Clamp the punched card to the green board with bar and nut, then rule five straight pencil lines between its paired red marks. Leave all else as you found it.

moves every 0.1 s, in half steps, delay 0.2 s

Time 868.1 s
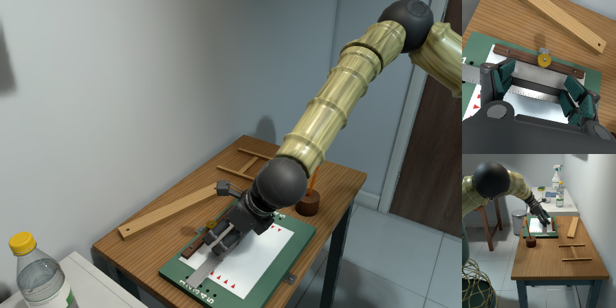C532 R492635388454582534559500581089e595543449

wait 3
R500494500
R500488500
R500482500
R501480497
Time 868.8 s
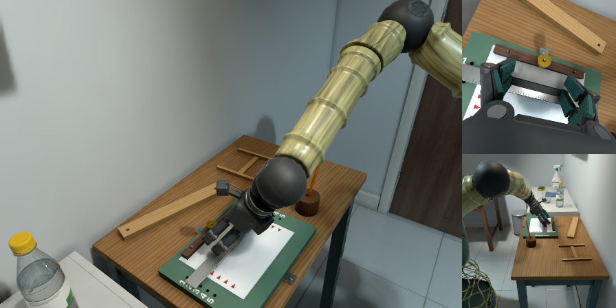C532 R492634388454582534559500581089e595543448

R509484491
R518492487e505496502
R518500487
R514504492
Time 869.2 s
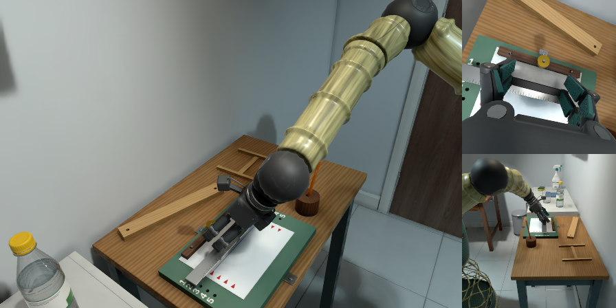C532 R493631386454582534559500581089e596541448

hold
hold
R500500500
hold
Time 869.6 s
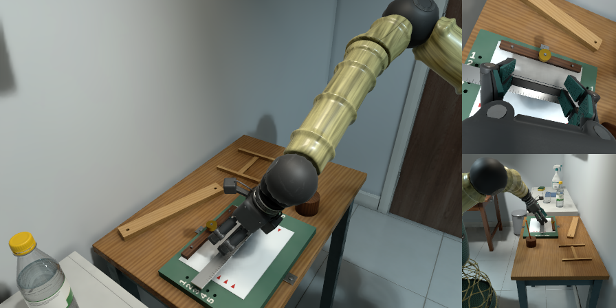C532 R495631385454582534559500581089e597540448

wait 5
R502502499
R502506499
R500508500
R500510500
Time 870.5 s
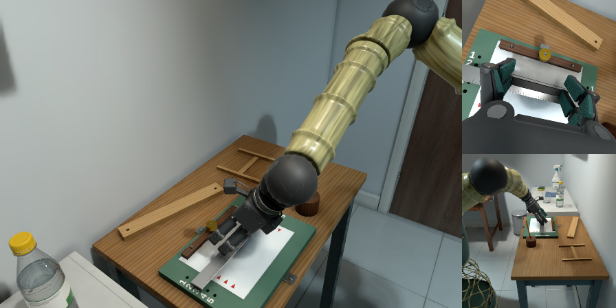C532 R495632385454582534559500581089e597540448

R500510500
R502510499
R502506499
hold
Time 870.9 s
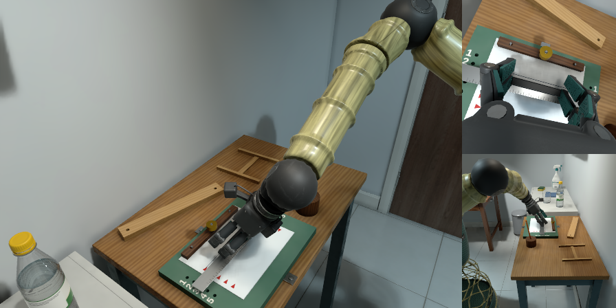C532 R495634385454582534559500581089e596541448

R499500498
hold
hold
R502500499500500500514
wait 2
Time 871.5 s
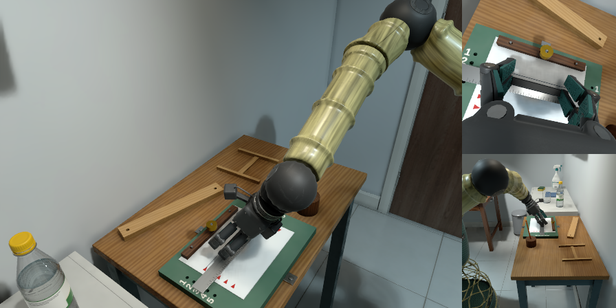C532 R495635385454582534559500581089e596541447

hold
R500492500
R503478497e506494504
R506466495e511488504
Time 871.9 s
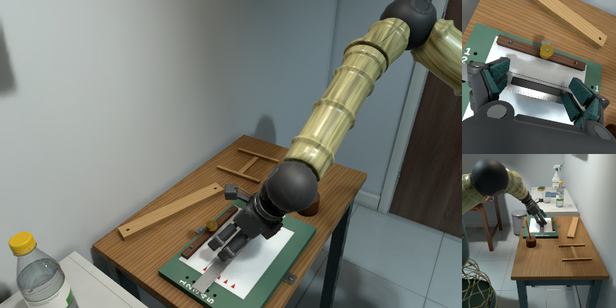C532 R496635385454582534559500581103e596541447

R508458494e515482500
R513446499499498498490e526474504
R519430507499496498500e540470515
R529416520499492498482e554466528
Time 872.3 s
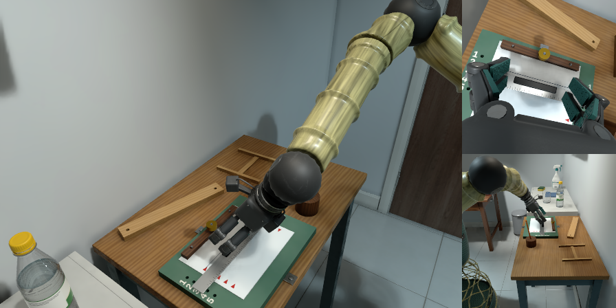C532 R497628384454582534559500581103e598539448

R539408528498488496500e571466540
R552408538498486496489e584470550
R564416544498486496500e593478559
R573430550498484496490e599488563
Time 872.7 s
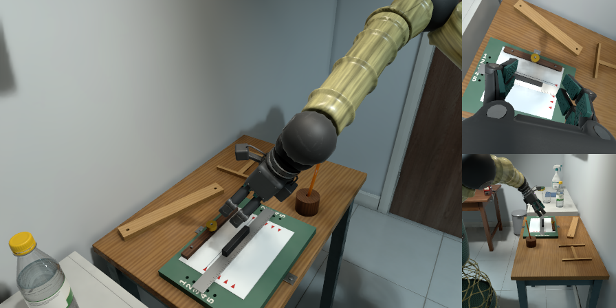C532 R503611388453583531554499584083e609532453

R580442556498484496500e605496567
R584456561498484496489e610508569
R590470563498484496500e615518569
R590490563498484496496e612530568
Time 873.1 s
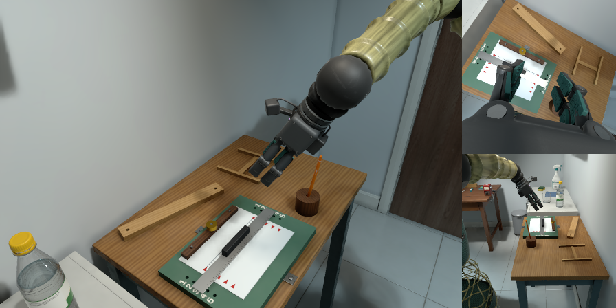C532 R518596398451584524544499590064e631528467

R586506560498484496500e606538564
R573520550498486496500e588540555
R551528536498490496500e561536538
R529526520499494498500
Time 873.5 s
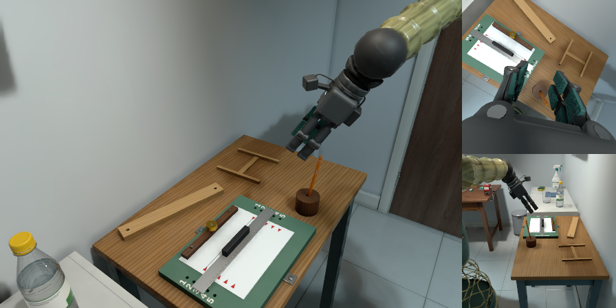C532 R537592411450585517532500595050e655534481

R512514508
hold
hold
hold
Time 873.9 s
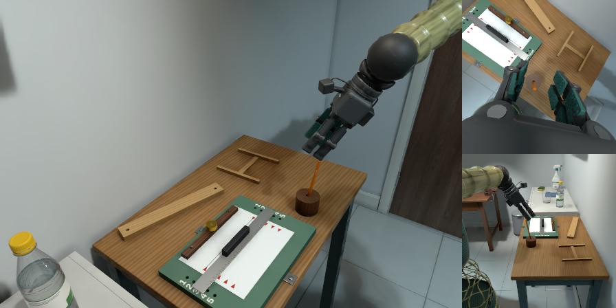C532 R545597416450585514527500596050e664540487

hold
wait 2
R478496481499496498500
R458494464499490498500
R445496455500488500500e436492480
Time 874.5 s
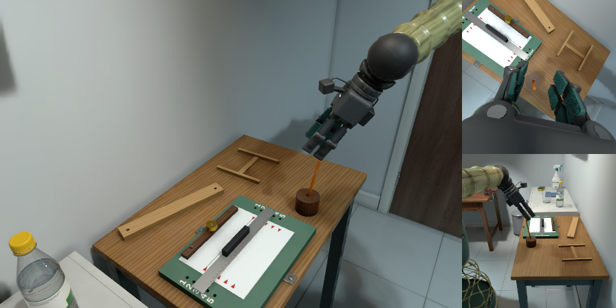C532 R545597416450585514527500596050e664540487

R447500456501490502500e437496482
R458504464500492500500e449498484
R468506473500494500500e464500488
R483502486
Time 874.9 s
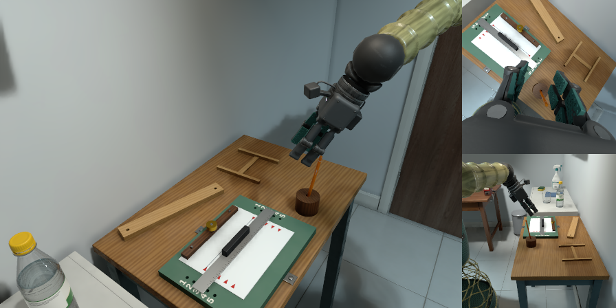C532 R535596408450586510520500598050e652537483

hold
hold
hold
hold
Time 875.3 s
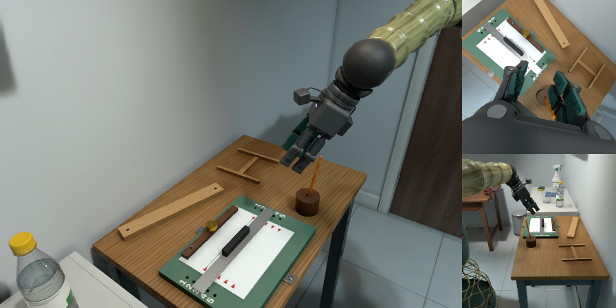C532 R530596405450586509518500598050e647537481

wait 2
R517476514500502500500
R537458529500506500500
R557470543500510500500e566500519
R561502547500512500500e567516527
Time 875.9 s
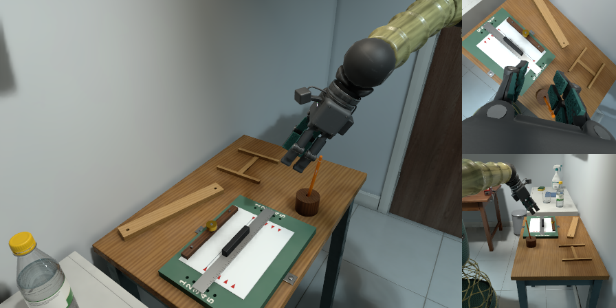C532 R532595406450586509518500598050e649537481

R546526539500508500500
R530532522500506500500
R510524508
hold
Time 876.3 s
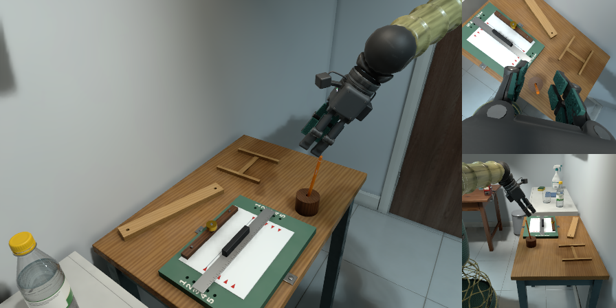C532 R543593415450585513525501597050e663539486

hold
hold
hold
hold
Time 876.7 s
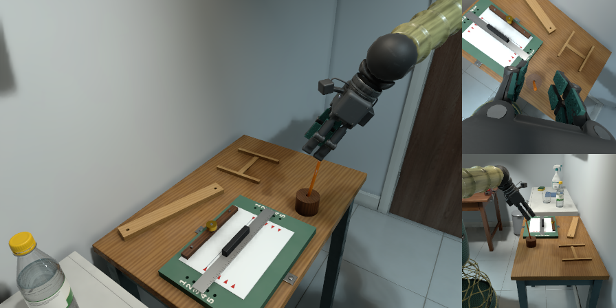C532 R545597416450586513526500596050e664539487

hold
R505518498503500507495
R510538498507500515488e509514509
R510554498508500518500e505522515
R508562499507500516495e498526514
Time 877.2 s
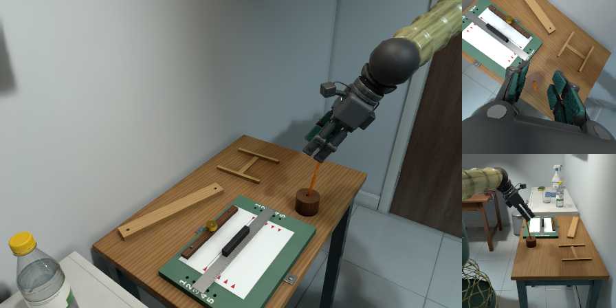C532 R545599416447584515527500596041e664540487

R502566499505500511500e489528514
R496566502502500505496e480530514
R491566504e474530512
R490566502500500500497e474530510
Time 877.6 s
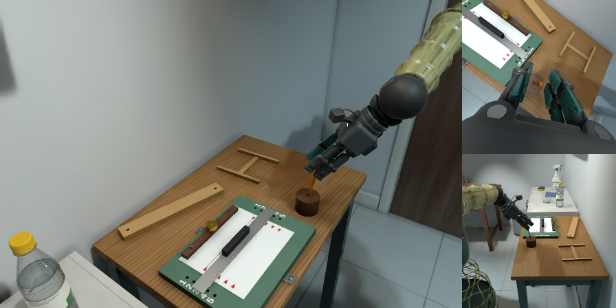C532 R546612416439577519527498596031e664545490

R492556501e475528509
R495542502e482522508
R498522501
hold
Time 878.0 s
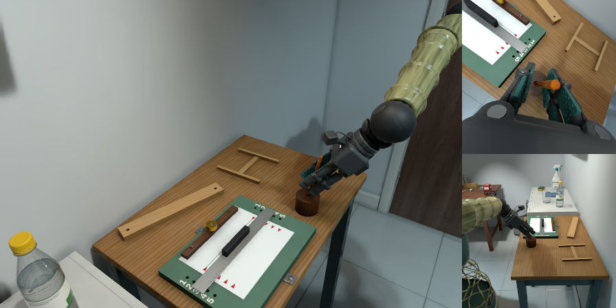C532 R545625416439577518526498596026e658551492

hold
R500500500500500500474
hold
hold
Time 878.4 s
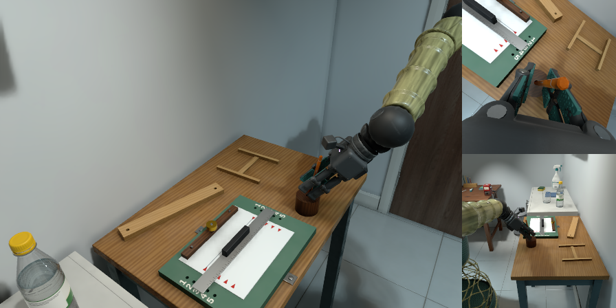C532 R544627416439577518527498596025e657553493

hold
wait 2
R502474499
R505450498
R510434493e526470490
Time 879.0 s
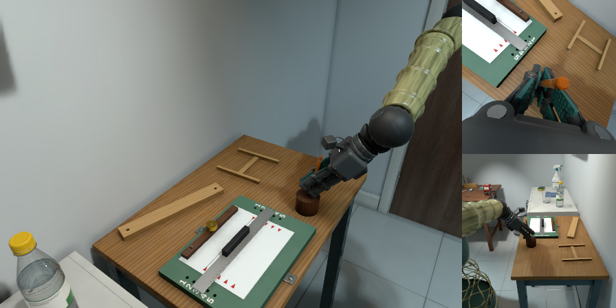C532 R544627417438577518526498596006e657553493

R507436490499500498500e522474490
R486460480497498499500e494480487
R464484464497492499500e460488485
R440498446495488498500e432494480
